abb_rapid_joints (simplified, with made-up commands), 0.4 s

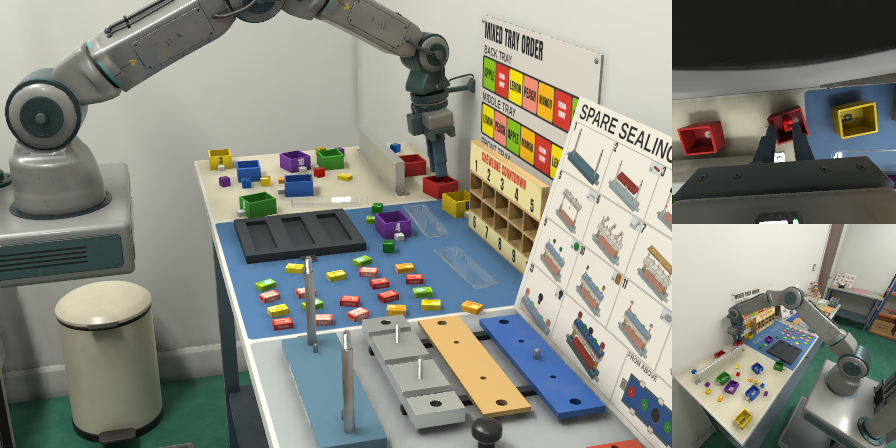R joints 5 57 20 65 -21 53 17, 743 61 51, 14 1 -99, 0 -100 -1, 22. Torso joints 504. Base. Camera 206 -1472 558, 20 91 -36, 97 -22 -3
MoveAbsJ [5.2,56.9,20.1,65.4,-20.9,52.9,16.8], v10, fine, tool0;
g_MoveTo 22.0;
Set_torso [504.3];
Set_base [0.0,0.0,0.0];

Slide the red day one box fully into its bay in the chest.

MoveAbsJ [-2.5,57.0,10.6,62.3,-14.6,56.8,48.7], v100, fine, tool0;
g_MoveTo 50.2;
